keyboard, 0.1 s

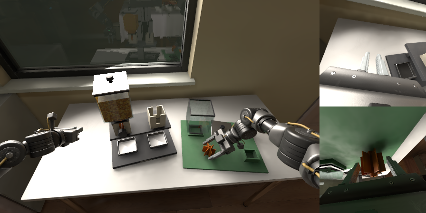R 248 711 423, -66 75 -8, 11 0 -99, 76. L -391 586 459, 7 62 78, 100 0 -9, 20. Base. Camera 757, 0 69 72, 100 0 0

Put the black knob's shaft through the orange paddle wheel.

R> d3 r3 w1
